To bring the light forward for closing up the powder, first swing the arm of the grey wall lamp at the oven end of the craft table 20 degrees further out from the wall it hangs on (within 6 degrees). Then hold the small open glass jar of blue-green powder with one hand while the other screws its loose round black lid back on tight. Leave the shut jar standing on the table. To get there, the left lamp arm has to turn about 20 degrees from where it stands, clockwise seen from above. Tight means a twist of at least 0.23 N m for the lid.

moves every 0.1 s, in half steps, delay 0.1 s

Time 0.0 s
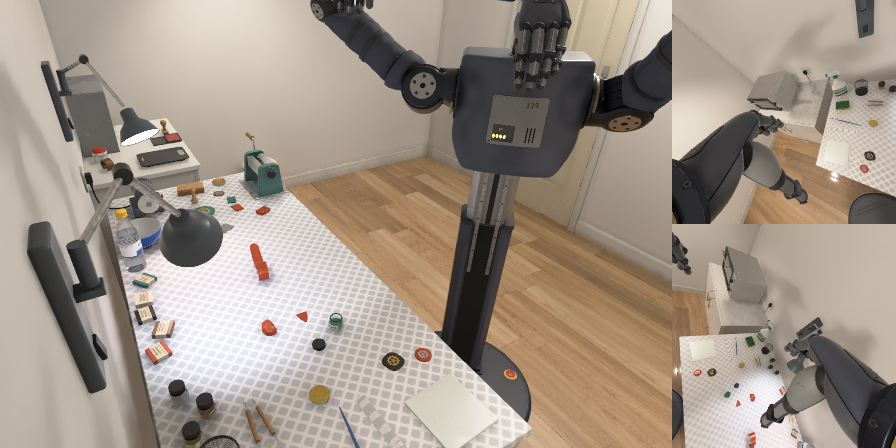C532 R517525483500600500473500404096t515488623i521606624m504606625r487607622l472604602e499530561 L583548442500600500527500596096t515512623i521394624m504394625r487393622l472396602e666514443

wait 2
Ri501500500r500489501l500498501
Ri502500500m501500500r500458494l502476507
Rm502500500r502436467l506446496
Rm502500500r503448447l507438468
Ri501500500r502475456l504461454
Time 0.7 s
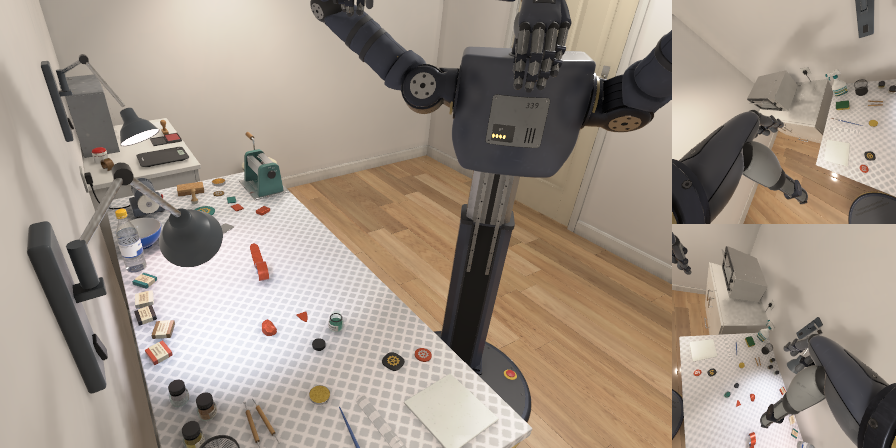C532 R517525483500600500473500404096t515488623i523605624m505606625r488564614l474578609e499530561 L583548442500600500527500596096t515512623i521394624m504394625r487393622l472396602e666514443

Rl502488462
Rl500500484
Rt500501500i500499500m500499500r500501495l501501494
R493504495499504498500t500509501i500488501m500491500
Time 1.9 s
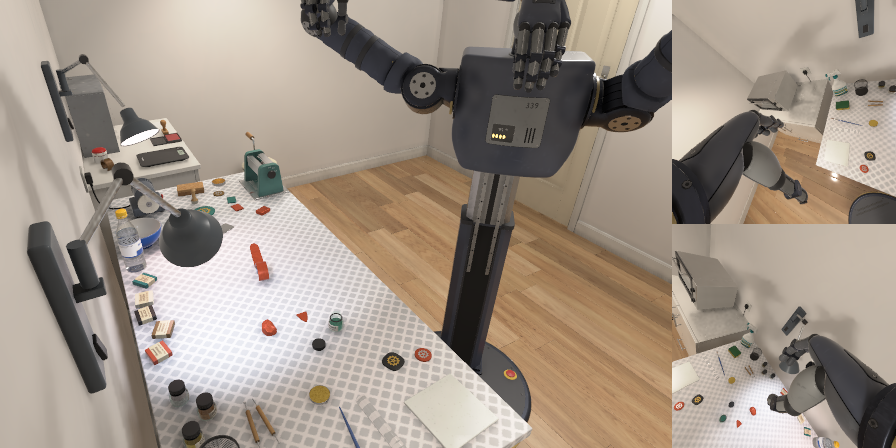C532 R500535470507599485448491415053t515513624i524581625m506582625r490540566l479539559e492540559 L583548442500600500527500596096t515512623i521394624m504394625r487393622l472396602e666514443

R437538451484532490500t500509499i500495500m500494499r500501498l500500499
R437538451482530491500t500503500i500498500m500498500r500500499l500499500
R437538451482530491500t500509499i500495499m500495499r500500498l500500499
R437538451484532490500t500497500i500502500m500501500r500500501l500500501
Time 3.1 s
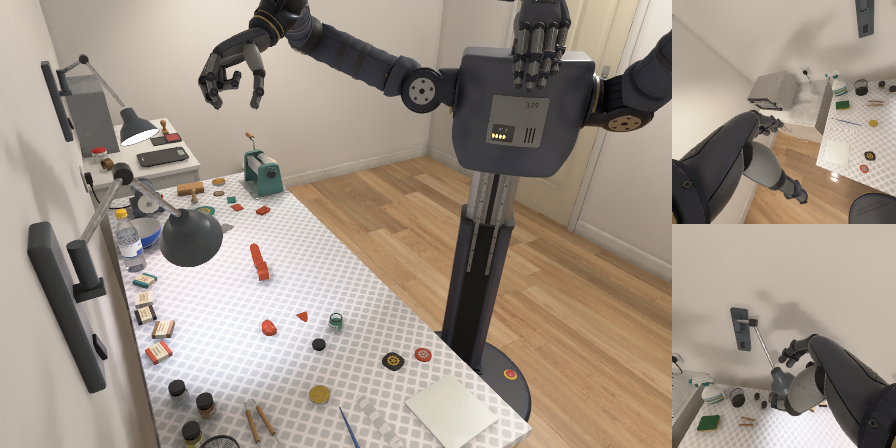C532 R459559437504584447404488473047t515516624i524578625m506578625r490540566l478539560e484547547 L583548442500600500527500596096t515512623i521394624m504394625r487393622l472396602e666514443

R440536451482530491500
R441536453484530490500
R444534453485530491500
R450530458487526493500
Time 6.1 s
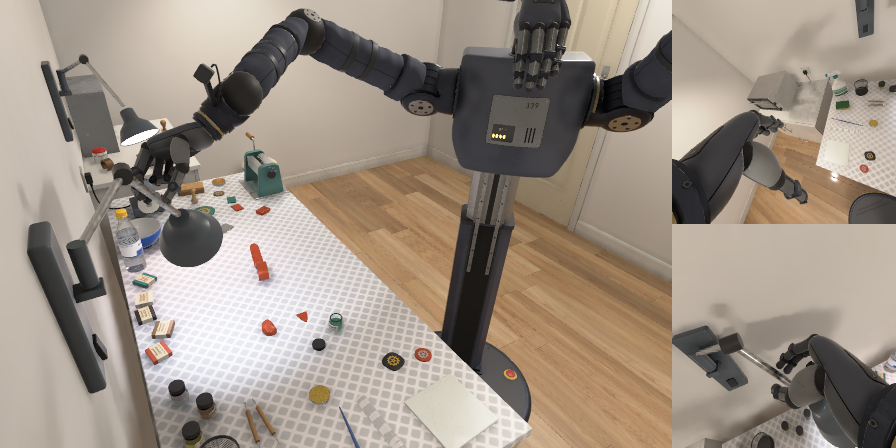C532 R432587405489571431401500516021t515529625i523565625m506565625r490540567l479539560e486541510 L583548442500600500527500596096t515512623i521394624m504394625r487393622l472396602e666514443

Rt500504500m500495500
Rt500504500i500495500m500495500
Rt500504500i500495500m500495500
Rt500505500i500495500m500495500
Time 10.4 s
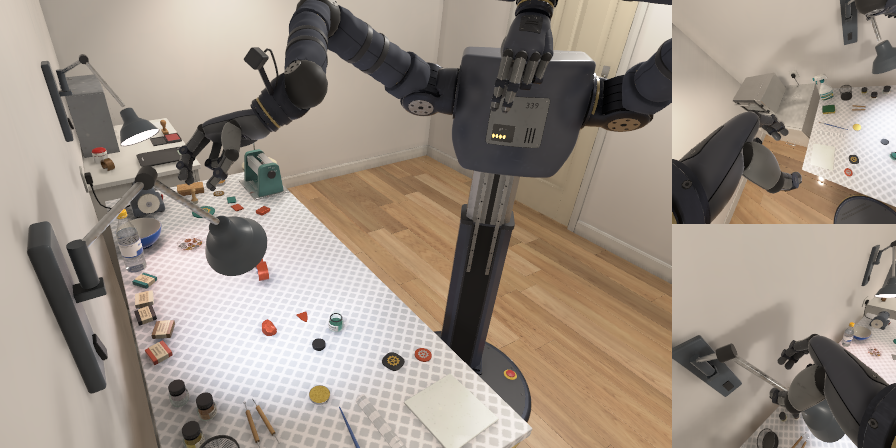C532 R451578407465571439413500550043t515519624i524576625m507577625r490541561l478541554e494531502 L576559442491599506532498595059t515489624i524415626m506415625r490460566l479461559e665519437

R547482555500522490500r500500502l500500502 L478544502506506511500r500500501
R548498549499530486500r500500502e506490511 L477544501507506512500
R546508547499534486500r500500502e505492503 L477546501507508512500t500501500
R548510549499534486500r500500502l500500501e506490501 L476544499506506511500
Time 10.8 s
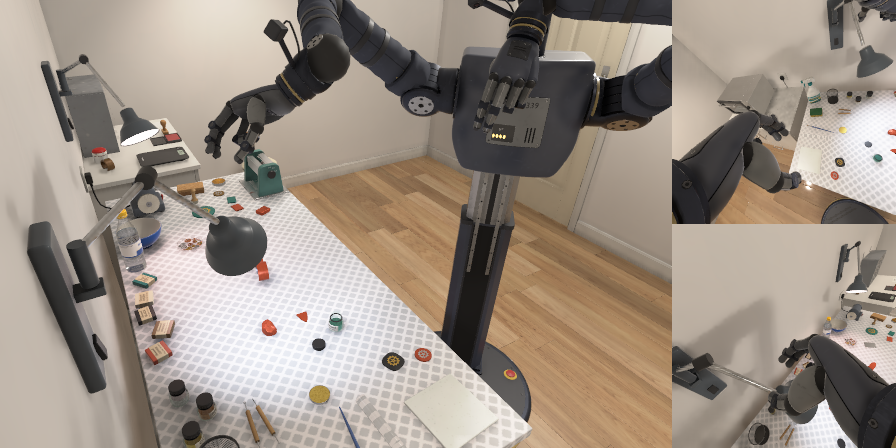C532 R462574420460573444425508565048t515516624i524578625m507579625r490541564l478540558e495526508 L570570443482598512537496593060t515491624i524416626m507416625r490460566l479461560e664527431

R550510549499534486500r500500502 L476544502506506511500
R549510550499534486500l501500501 L475544505507506512500
R549508550497534484500 L477544503507506512500
R548508549497534484500 L477544501506506511500
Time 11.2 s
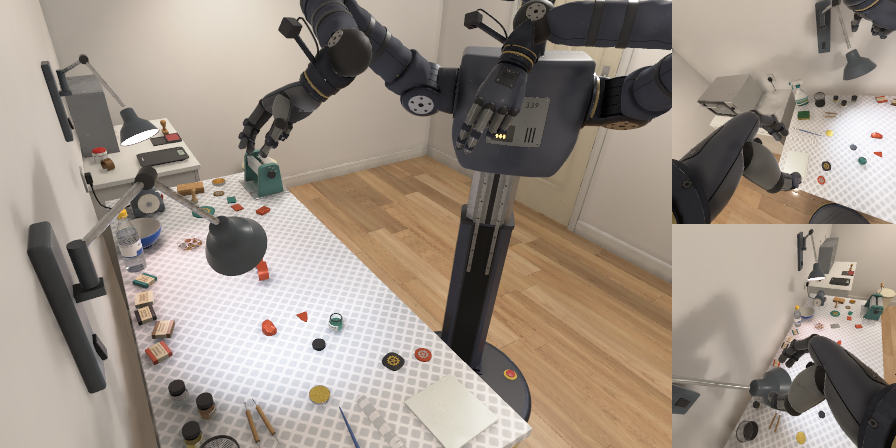C532 R471576430455576453441515580048t515516624i524578625m507579625r490541566l478540559e496525509 L565578444476596517541494591060t515491624i524416626m507416625r490460566l479461560e662531427

R548510549500534484500l500499501 L476546502506508511500e493528485
R548510549500534484500 L476546502506508511500
R546512547497534484500 L476544502504506512500
R542514546497534484500 L476544502506506513500
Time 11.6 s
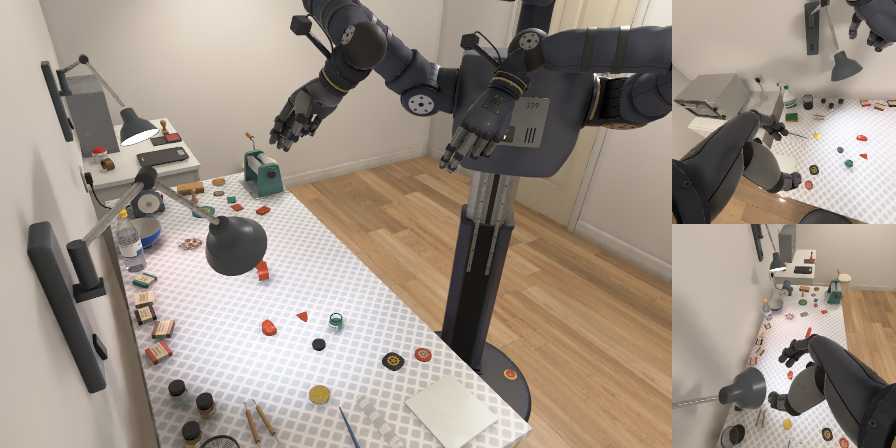C532 R481578441453580463464522591048t515516624i524578625m507579625r490541566l479539560e497523511 L560588444470593523547493588060t515491624i524416626m507416625r490460566l479461560e661538424

R536518541497534484500 L477544503507506512500
R529524533497536484500 L476546502506506511500
R520532525500536484500e487516497 L476546502506506511500
R512538518500534484500 L474546500506506511500
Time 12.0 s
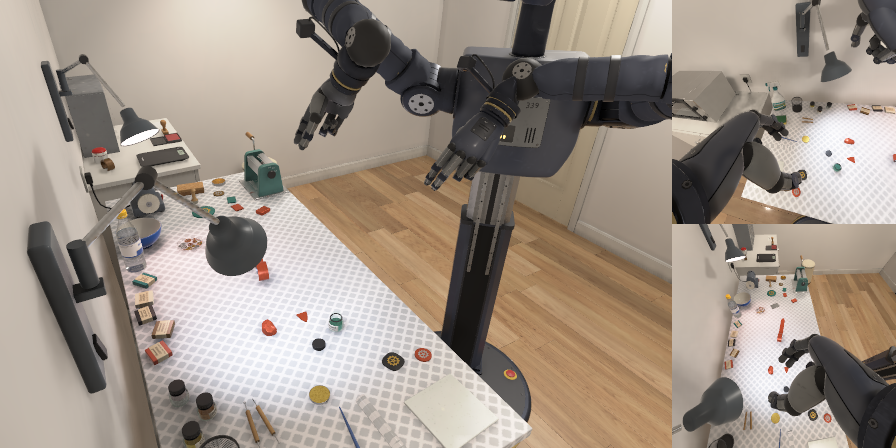C532 R489583451454585474495527596048t515516624i524578625m507579625r490541566l479539560e496525512 L554599445463588529552494585060t515491624i524416626m507416625r490460566l479461560e658549419

R507542515497534484500 L474544500507506512500
R506544513497534484500 L476544502507506512500
R507544515497532484500 L477544503506506511500
R507544515499532486500 L477544503506506511500
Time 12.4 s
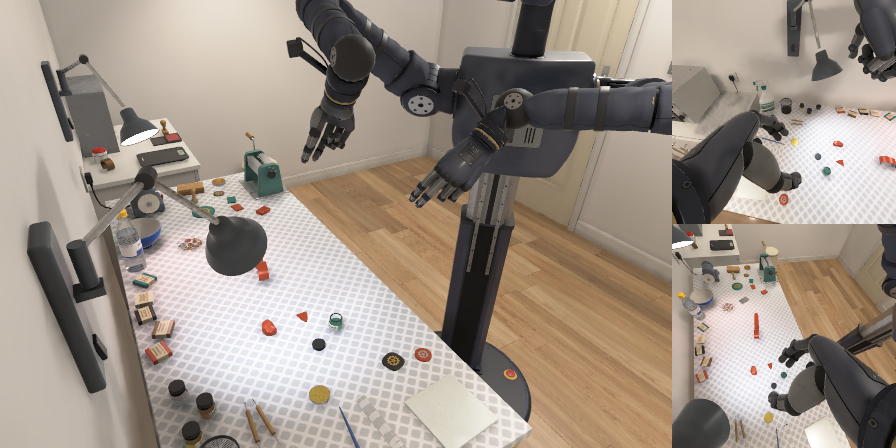C532 R491591454458589483519527594048t515516624i524578625m507579625r490541566l479539560e493528512 L548607446458584535556494583060t515491624i524416626m507416625r490460566l479461560e657557417

R506544513497532487500 L476546502506506511500
R504544515496534485500 L476546502507506512500
R504542515497534484500 L476546502507506512500
R504542515497532484500 L476546502506506511500
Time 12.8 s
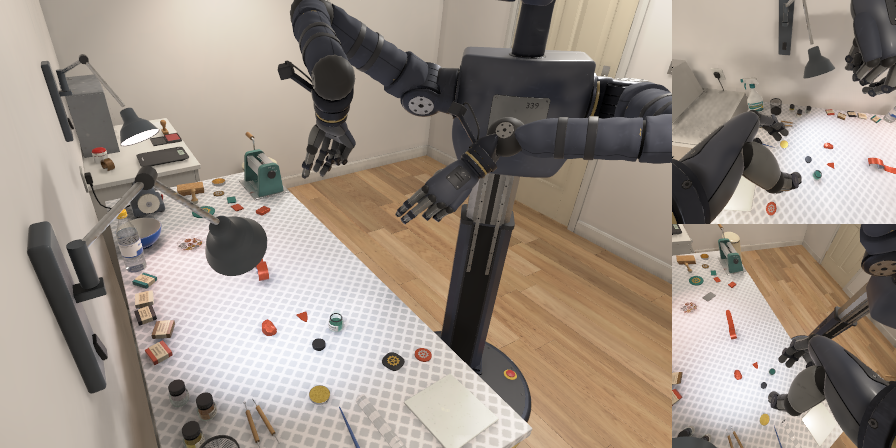C532 R493602458465593491547526584048t515516624i524578625m507579625r490541566l479539560e489534513 L542618446453578542561495579060t515491624i524416626m507416625r490460566l479461560e654572415

R504544515497532487500e477536516 L476544502506506511500
R504544515497532487500 L477544501504506512500
R504544515497532484500 L477544501504506512500
R505542516497534484500 L476544502506506511500
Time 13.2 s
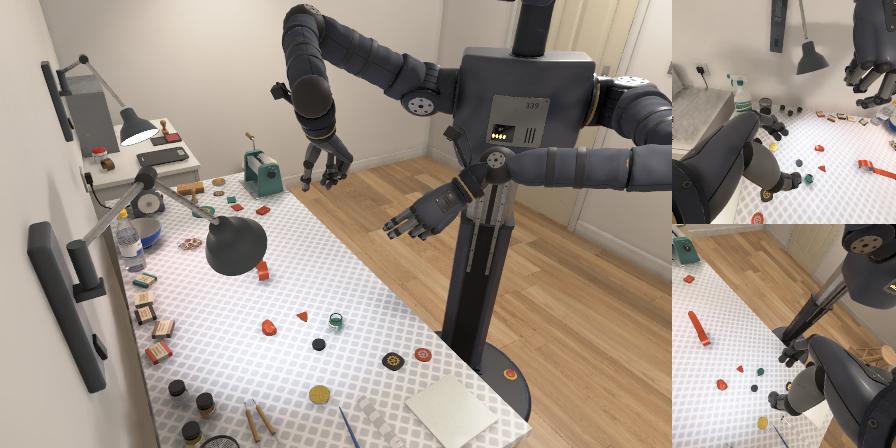C532 R494611461474596497569521570048t515516624i524578625m507579625r490541566l479539560e484542517 L537628447449572547565497576060t515491624i524416626m507416625r490460566l479461560e653583416

R505544516496534485500 L477540503506504511500e492544506
R504544515496532485500 L480536501506504511500
R504544515499532486500 L483534501506504508500
R504542515499532486500 L483532501504504507500
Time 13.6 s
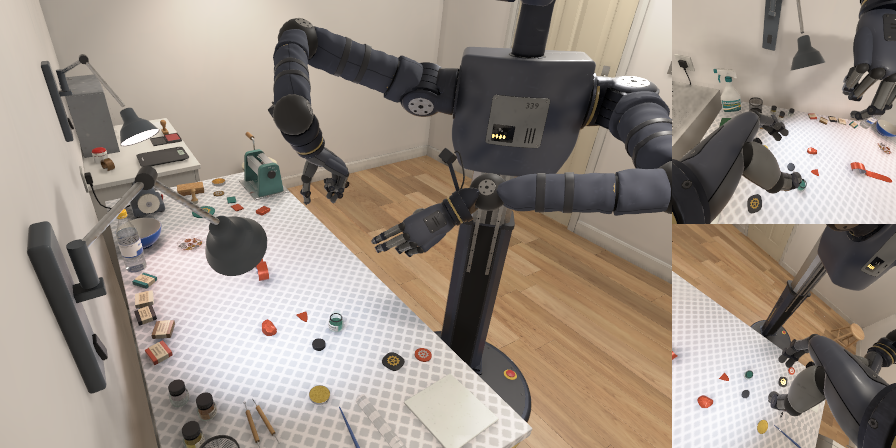C532 R495620464483599500584514552048t515516624i524578625m507579625r490541566l479539560e481548522 L532635447446566552568498573060t515491624i524416626m507416625r490460566l479461560e651590417

R504542515497532487500 L486528501504504507500
R504540515497530487500 L487526500504504507500
R504534515497526487500 L488522502504502505500
R504528512497522490500 L488518502504502505500
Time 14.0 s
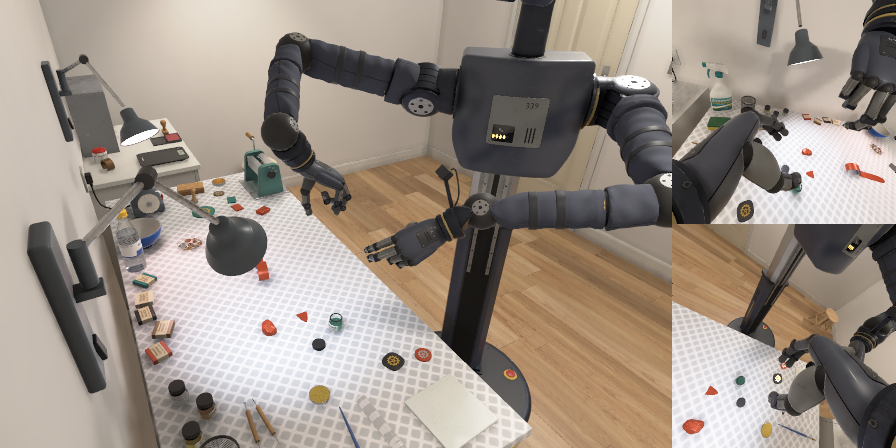C532 R496630468495600501596505528048t515516624i524578625m507579625r490541566l479539560e478559531 L528642448444561556570499571060t515491624i524416626m507416625r490460566l479461560e649598419

R504522507498518494500 L491516502
R502516506499512496500 L494512499501502504500
R503508503500506497500 L499508498
L500502500
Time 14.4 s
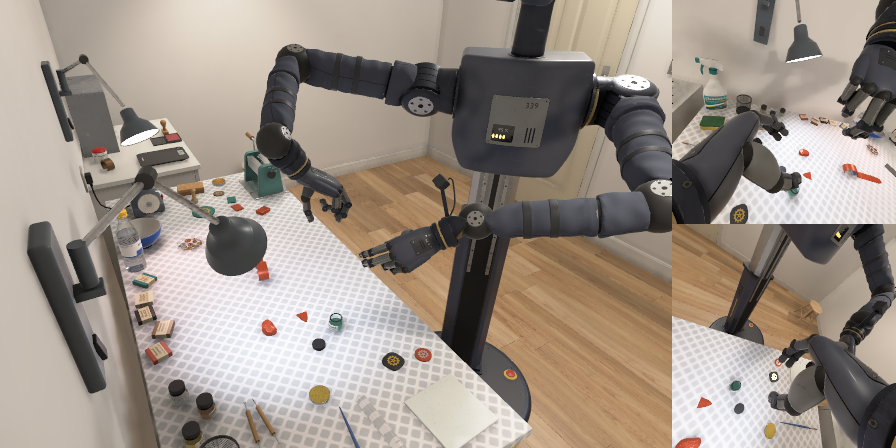C532 R497634469500600500598500517048t515516624i524578625m507579625r490541566l479539560e477563535 L527645448444559557571500570060t515491624i524416626m507416625r490460566l479461560e648601420

hold
R500500500
L500500500e501506502
R500504500e500510503 L500504500e500512503
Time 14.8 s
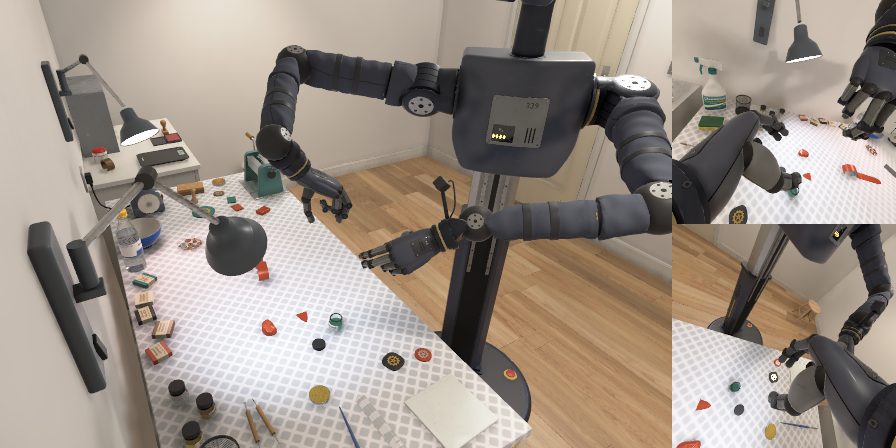C532 R497635469500600500599500517048t515516624i524578625m507579625r490541566l479539560e477563535 L527645448443559558572500570060t515491624i524416626m507416625r490460566l479461560e648601420

R500512500e500520503 L502514499e501516502
R500524500e500526503 L502522499e500524500
R500532500e500532500 L500532500e500532500
R500538500e500536500 L500540500e500540500
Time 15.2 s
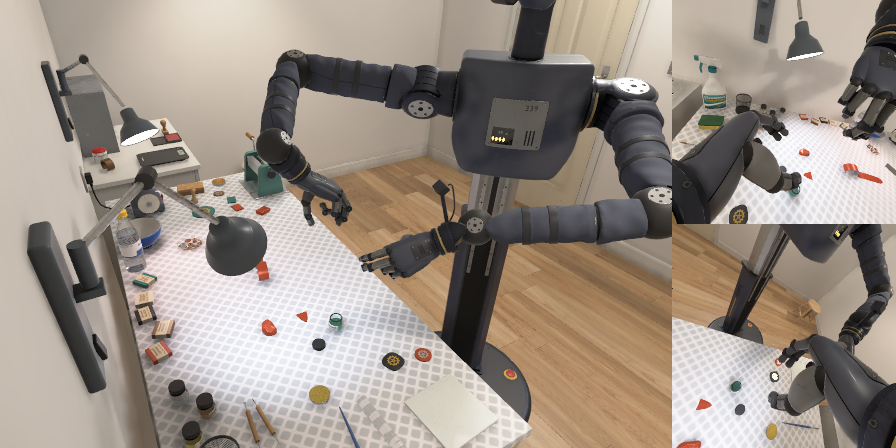C532 R497638469500600500599500517048t515516624i524578625m507579625r490541566l479539560e477567535 L527648448443559558571500570060t515491624i524416626m507416625r490460566l479461560e648605420

R500546500e500540500 L500548500e500546503
R502546499e500538497 L500546500e500546503
R502544499e500538497 L500542500e500542500
R500544500e500542500 L500544500e500544500
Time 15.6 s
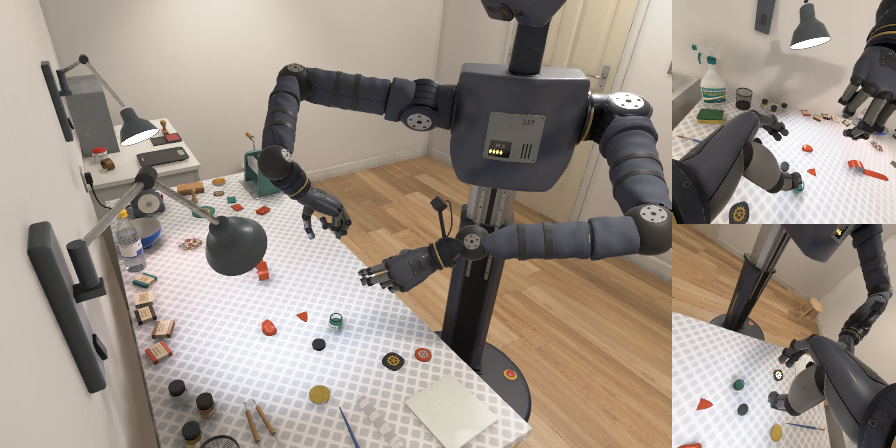C532 R497647469500600500599500517048t515516624i524578625m507579625r490541566l479539560e477575535 L526658448443559558572500570060t515491624i524416626m507416625r490460566l479461560e648614421

R500544500e500544503 L501544502e500544500
R501542502e500544503 L500542500e500542500
R501540502e500542503 L502538499e500540500
R500538500e500538500 L502536499e500538500
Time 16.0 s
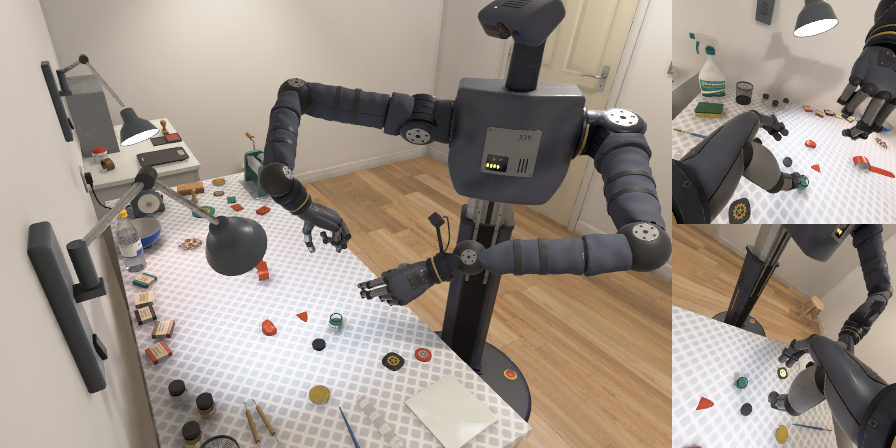C532 R497658469500600500599500517048t515516624i524578625m507579625r490541566l479539560e477587535 L526668448443559558571500570060t515491624i524416626m507416625r490460566l479461560e648626421

R500536500e500536500 L501536502e500538500
R502536499e501538502 L500538500e499538498
R502540499e501542502 L500540500e499540498
R500546500e500546500 L500546500e500546500
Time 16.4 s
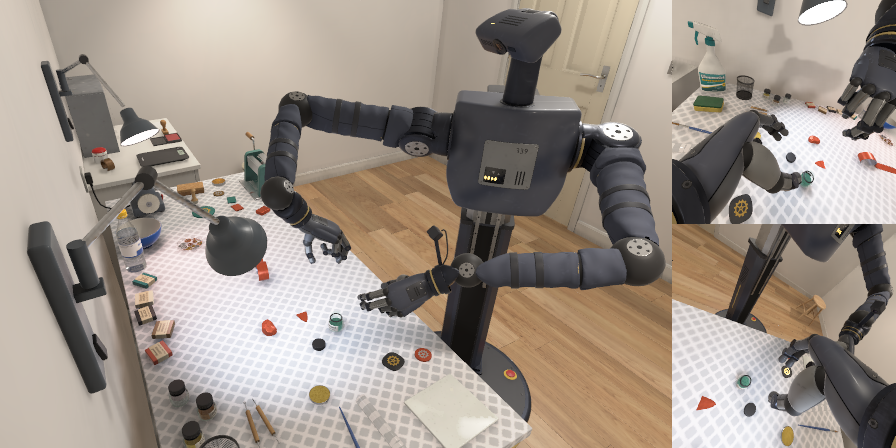C532 R497666469500600500599500517048t515516624i524578625m507579625r490541566l479539560e477595535 L527676448443559558571500570060t515491624i524416626m507416625r490460566l479461560e648634421

R500548500e500546500 L500548500e501548502
R500542500e500544503 L500542500e500542500
R500540500e500542503 L500540500e500540500
R501540502e501540502 L501540502e500540500
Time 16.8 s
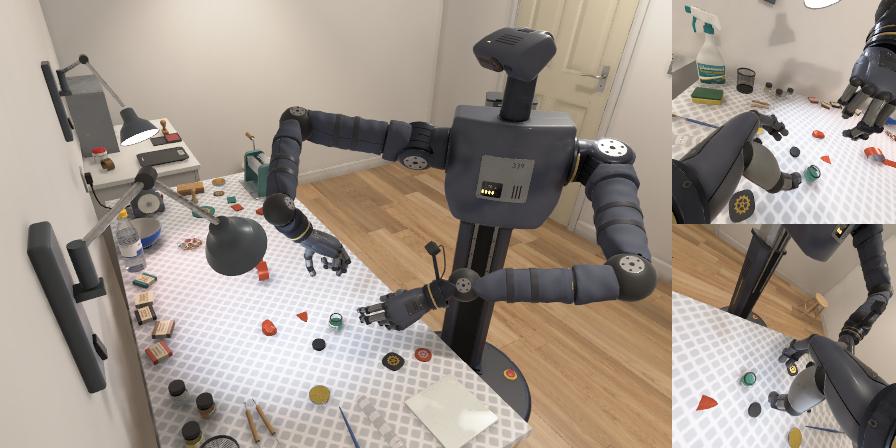C532 R497675469500600500599500517048t515516624i524578625m507579625r490541566l479539560e477602535 L526685448443559558571500570060t515491624i524416626m507416625r490460566l479461560e648642421

R501540502e501540502 L501540502e500542500
R500540500e500542500 L502542499e500542500
R500540500e500542500 L502540499e500540500
R500540500e500540500 L500540500e500540500
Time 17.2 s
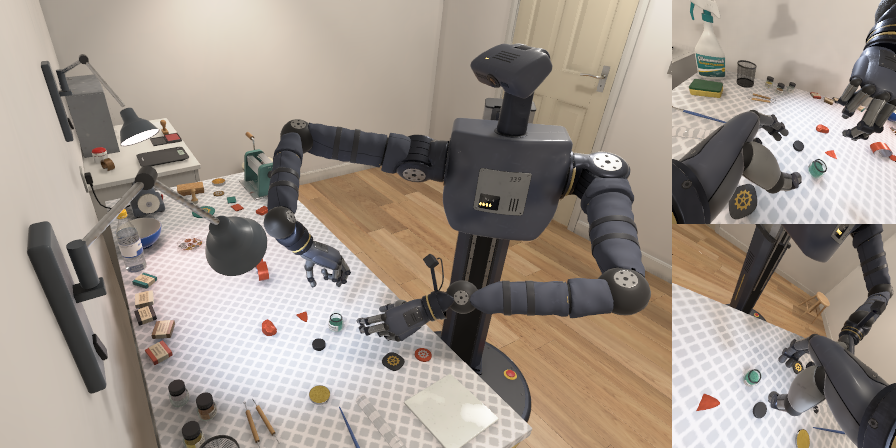C532 R497685469500600500599500517048t515516624i524578625m507579625r490541566l479539560e477614535 L527695448443559558571500570060t515491624i524416626m507416625r490460566l479461560e648653421

R500540500e500540500 L500540500e500540500
R502538499e500540500 L500538500e500540500
R502536499e500540503 L500536500e500538500
R500530500e501538504 L500530500e500532497
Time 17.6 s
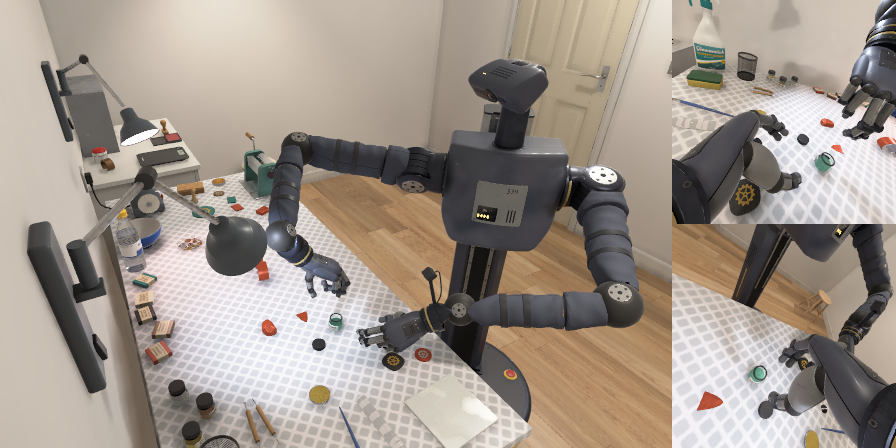C532 R497692469500600500599500517048t515516624i524578625m507579625r490541566l479539560e477620535 L527703448443559558572500570060t515491624i524416626m507416625r490460566l479461560e648659421

R500520500e501532504 L500520500e500524497
R501510502 L501510502e500512497
R501504502
hold
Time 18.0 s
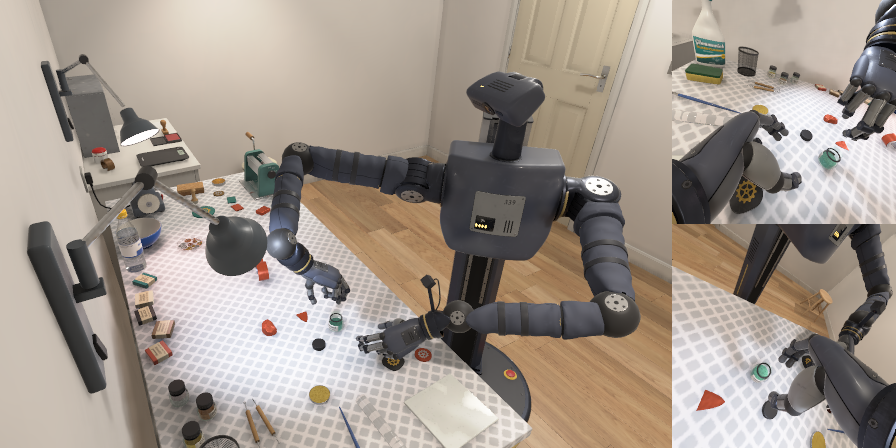C532 R497697469500600500599500517048t515516624i524578625m507579625r490541566l479539560e477627536 L526707448443559558571500570060t515491624i524416626m507416625r490460566l479461560e648664420

hold
hold
R494510487
R490520472
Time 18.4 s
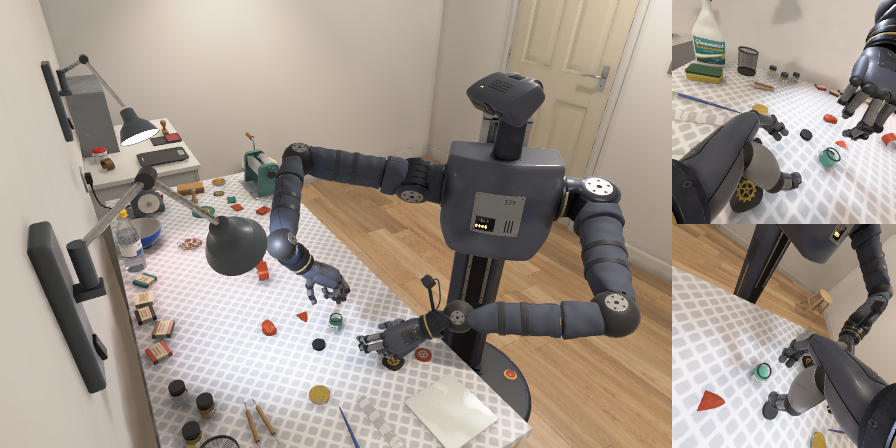C532 R497697469500600500599500517048t515516624i524578625m507579625r490541566l479539560e477627536 L527707448443559558571500570060t515491624i524416626m507416625r490460566l479461560e648664420

R486530457
R484536449
R485540450
R487542459
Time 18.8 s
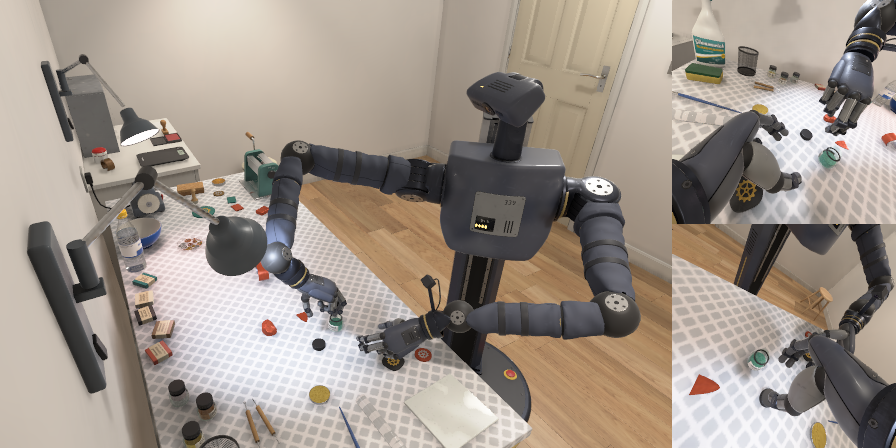C532 R494703461500600501599500517048t515516624i524578625m507579625r490541566l479539560e478621522 L527707448443559558571500570060t515491624i524416626m507416625r490460566l479461560e648664420

R491546476 L500500500
R496548493e503508472
R500544500e504504476
R500540500e507498474
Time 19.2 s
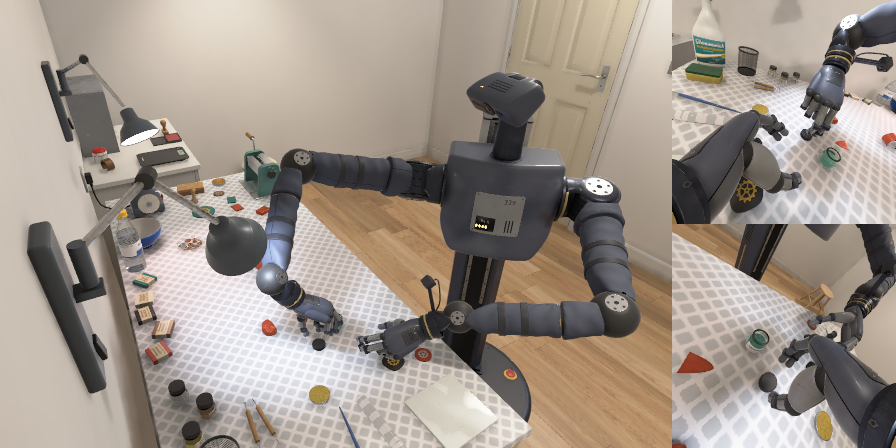C532 R492713455500600501599500517048t515516624i524578625m507579625r490541566l479539560e479622511 L527707448443559558571500570060t515491624i524416626m507416625r490460566l479461560e648664420

R500534500498500501500e507498477
R500528500e505502481
R498520501e503504487
R500514500
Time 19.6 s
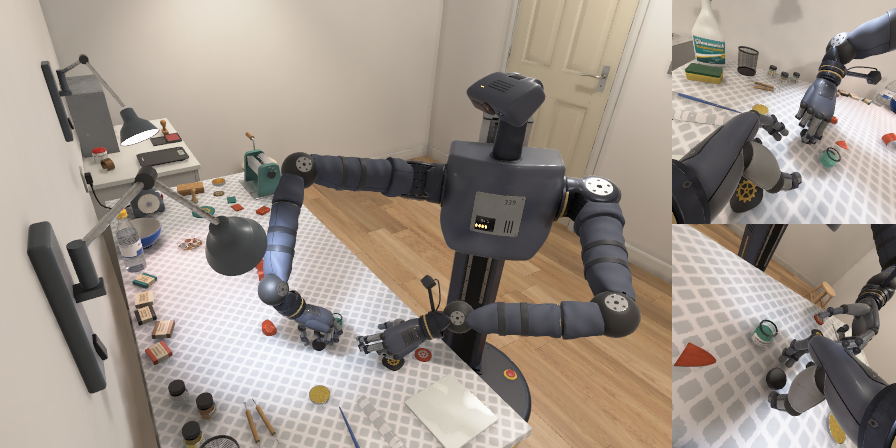C532 R492721455500600500599500517048t515516624i524578625m507579625r490541566l479539560e480622505 L527707448443559558571500570060t515491624i524416626m507416625r490460566l479461560e648664420

hold
hold
hold
Rt500504500i500496500m500496500
R500502500t500505500
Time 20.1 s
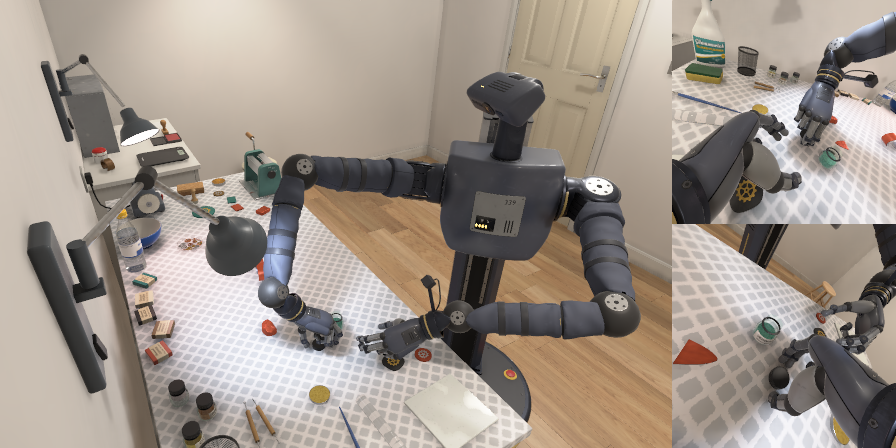C532 R492722455500600500599500517047t515516624i524578625m507578625r490541566l479539560e481623504 L527707448443559558571500570060t515491624i524416626m507416625r490460566l479461560e648664420

Ri500496500m500495500
Rt500504500i500496500m500496500
Rt499504500i500496500m500496500
Ri500496500m500496500
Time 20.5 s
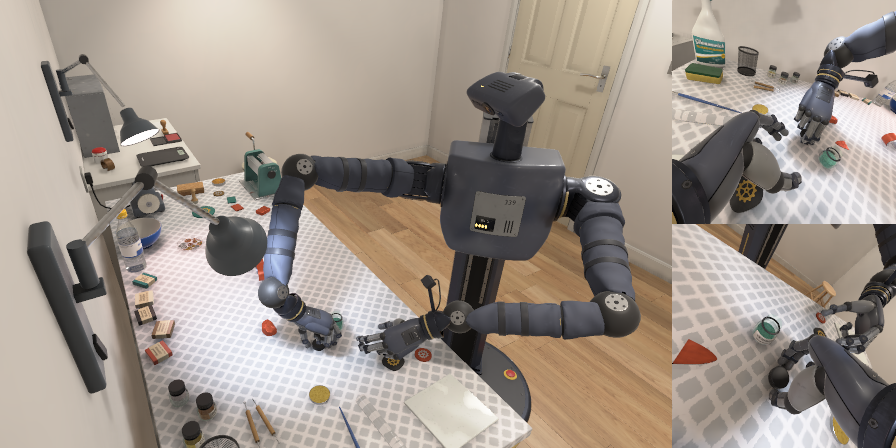C532 R492722455500600500599500517039t516519624i524574625m507572625r490541566l479539560e481623504 L527707448443559558571500570060t515491624i524416626m507416625r490460566l479461560e648664420

Rt499504500i500496500m500496500
Rt500504500i500496500m500496500
Rt500505500i500496500m500496500
Rt500505500i500496500m500495500
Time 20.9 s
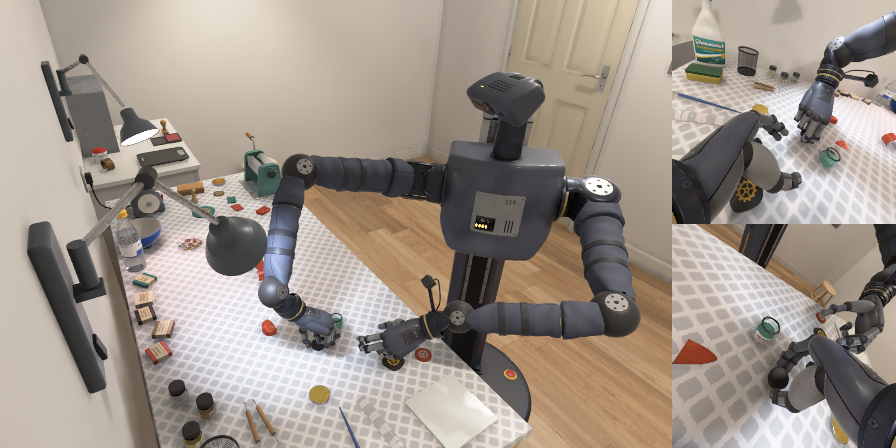C532 R492722455500600500599500517032t515521624i524569625m507568625r490541566l479539560e481623504 L527707448443559558571500570060t515491624i524416626m507416625r490460566l479461560e648664420

Rt500501500i500496500m500501500
R500502503t500503500i499500500m500499500
Rt500508498i499499499m500498499r500500499l500500499
Rt501512497i499497499m499495498r500500497l501500497
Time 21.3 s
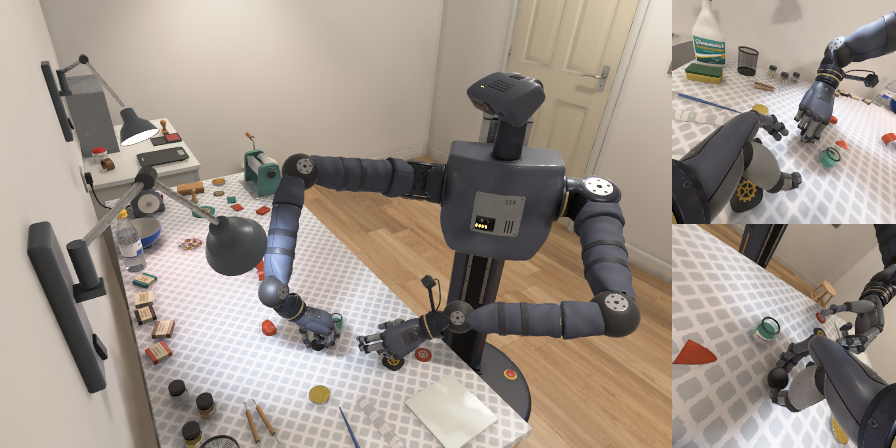C532 R492722455500600500599501517031t515521625i524568625m507567625r490541566l479539560e481623505 L527707448443559558571500570060t515491624i524416626m507416625r490460566l479461560e648664420

R501500502i500496499
R501488502500496500500t501510498i500495499m500495498r500500497l501501497
R500472500500492500500r500500497l501501497
R500452500500488500500
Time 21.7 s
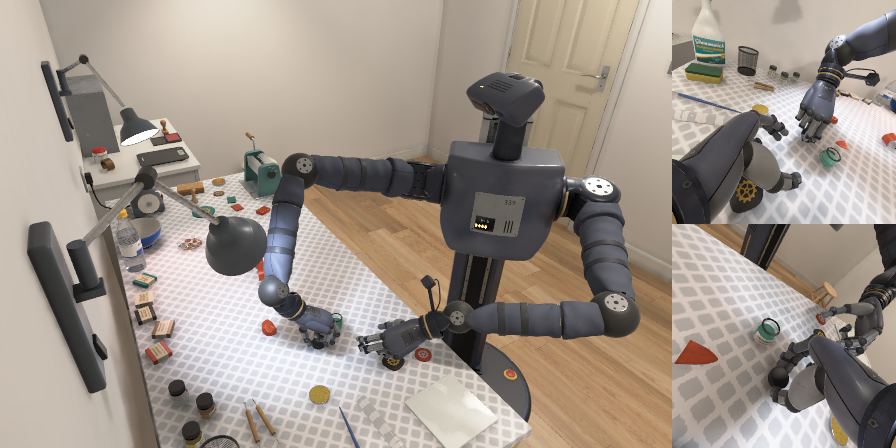C532 R492719455500600500598500519029t515523624i524568625m506567625r490541562l479540556e481621505 L526708448443559558571500570060t515491624i524416626m507416625r490460566l479461560e648664420

R501438502500482500500r500500497l500500498
R503432503500476500500l500500498
R505436506502472499500r500501497l500500498
R509456511502468499500
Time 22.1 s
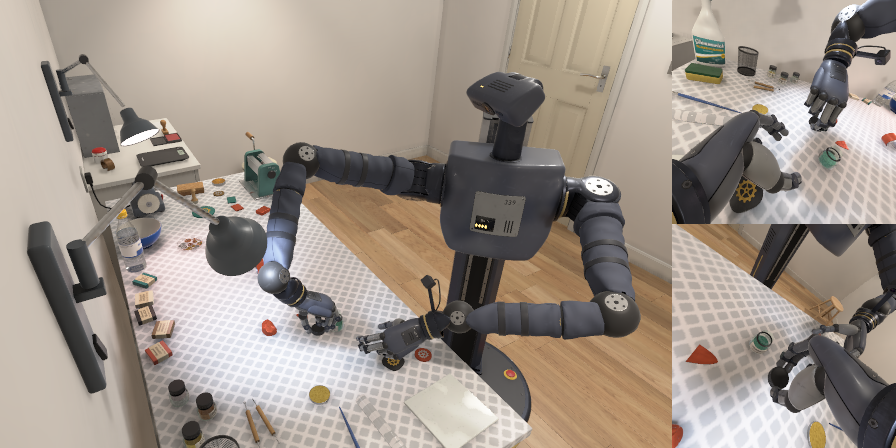C532 R492707456500600499594500533029t515523624i524568625m507567625r490540559l479540553e482616507 L527707448443559558572500570060t515491624i524416626m507416625r490460566l479461560e648664420

R511478517500468500500r500501498l500501498
R514490520501466502500
R515496524501466502500r500501498 L498502504
R515500524500466500500 L489508514
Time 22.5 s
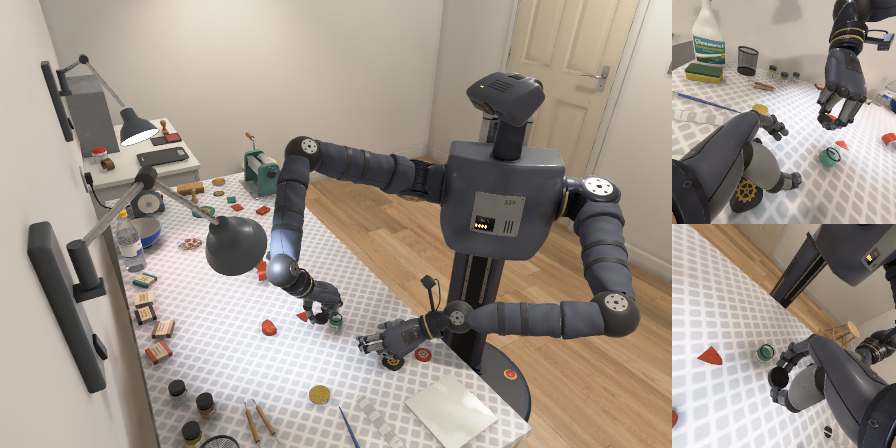C532 R495702459500600500583501555029t515523624i524568625m507567625r490541557l479541551e483612507 L526708448443559558572500570060t515491624i524416626m507416625r490460566l479461560e648664420

R516500523502466499500 L475514526
R516500523502466499500e500498500 L460524540
R513500523500466500500 L454530551e455554539
R515502524500466500500 L452530555e456570551
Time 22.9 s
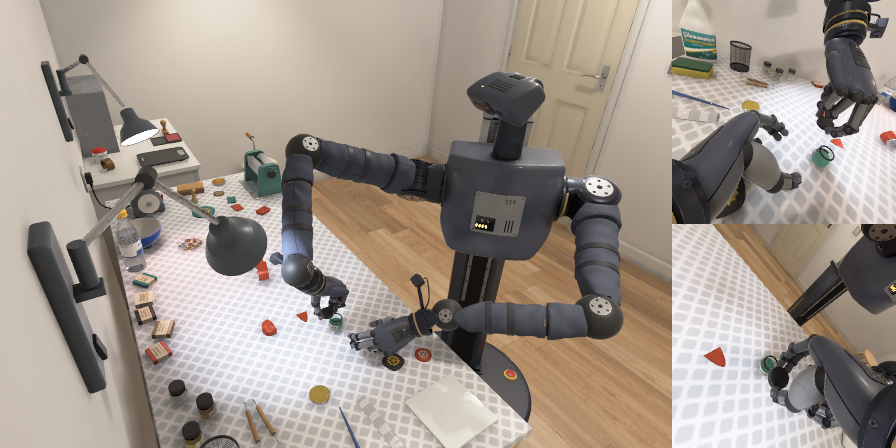C532 R498702465500600500567500575029t515523624i524568625m507567625r490542556l478541551e483610507 L520712455444559558572500570060t515491624i524416626m507416625r490460566l479461560e643669424

R516500523500466500500 L452528552500498500500e459572557
R515498521500468500500 L455526547e463564559
R514498520500470500500 L462520542e466548553
R511500520501474502500 L468514534e470528540
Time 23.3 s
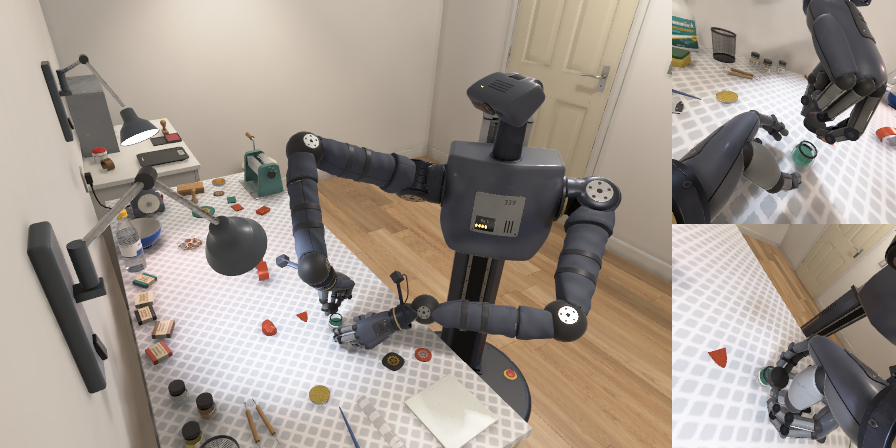C532 R501702469500600499546501589029t515523624i524568625m507567625r490542556l478541551e484609508 L510717465443559558571500570060t515491624i524416626m507416625r490460566l479461560e634683435

R510500515501478502500 L473510527e474514529
R509500511502482499500 L479506522e478508520
R506500508502486499500 L485504517e484506515
Le492504509
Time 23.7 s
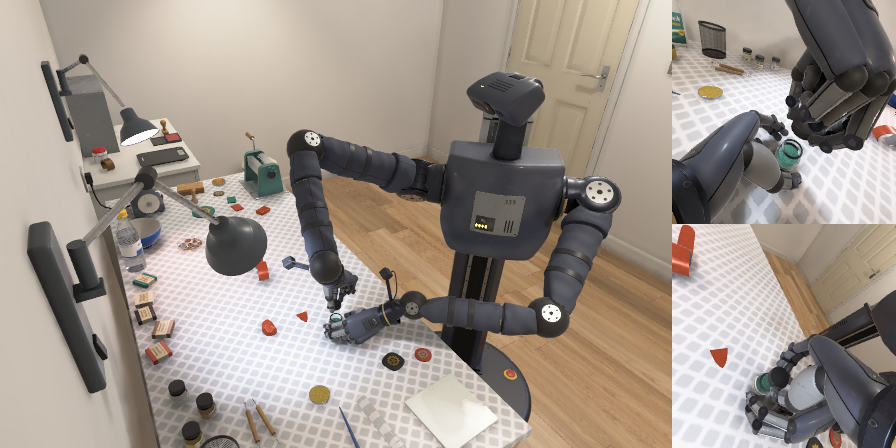C532 R503703473500600500531500595029t515523624i524568625m507567625r490542556l478541551e485608507 L504720472443559558571500570060t515491624i524416626m507416625r490460566l479461560e627687442

R501498502 L498500501
R501500502
hold
R500500500500498500500 Lt500496500i500504500m500504500
R500502500500494500500 L500502500t500495500m500505500
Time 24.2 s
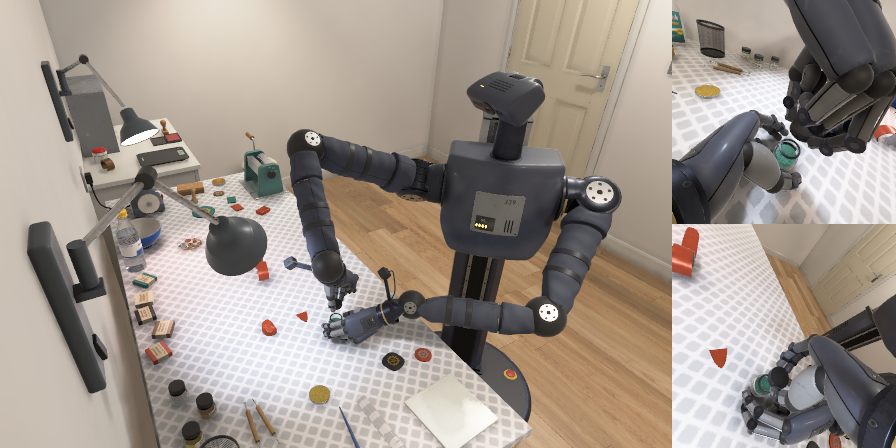C532 R503703473500600500530500596029t515523624i524568625m507567625r490542556l478541551e485607507 L504720472443559557571500570059t515490624i524416626m507416625r490460566l479461560e627687443

R500504500500488500500 L500504500t500495500i500504500m500505500
R502506499500480500500 Lt500496500i500505500m500505500
R503508500500474500500 Lt500496500i500505500m500505500
R503512500498470501500 Lt500496500i500505500m500505500
